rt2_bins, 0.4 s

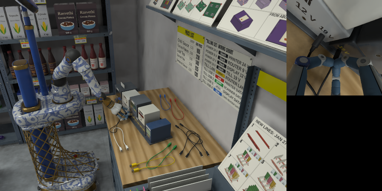R 460 -349 883, 67 -19 -72, 11 -93 35, 1, tips 0 -8 133, 5 3 131, -6 9 134. Base. Camera 0 -1678 1790, 36 81 -46, 91 -41 -2

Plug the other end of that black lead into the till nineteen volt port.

0 125 128 128 128 128 128 255 128 120 133 137 133 135 119 134 135 128 128 128
